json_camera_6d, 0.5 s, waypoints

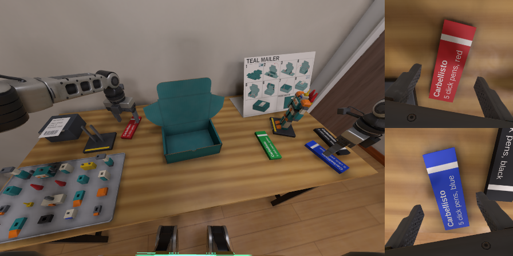R 576 86 519, 0 67 74, 91 -31 28, 80. L -316 -41 632, 0 67 74, 100 6 -5, 80. Base. Head 0 48. Camera 1261, 0 -67 -74
{"right": {"position": [0.576, 0.086, 0.519], "rotation": [-0.414, -0.679, 0.607, 0.910, -0.305, 0.279], "gripper": 0.080}, "left": {"position": [-0.316, -0.041, 0.632], "rotation": [0.072, -0.742, 0.666, 0.997, 0.057, -0.045], "gripper": 0.080}, "base": [0.000, 0.000, 0.000], "head": [0.001, 0.839]}

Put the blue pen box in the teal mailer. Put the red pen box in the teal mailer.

{"right": {"position": [0.576, 0.116, 0.551], "rotation": [-0.406, -0.679, 0.611, 0.914, -0.298, 0.275], "gripper": 0.080}, "left": {"position": [-0.315, -0.011, 0.664], "rotation": [0.073, -0.741, 0.667, 0.997, 0.058, -0.045], "gripper": 0.080}, "base": [0.000, 0.000, 0.000], "head": [0.001, 0.838]}
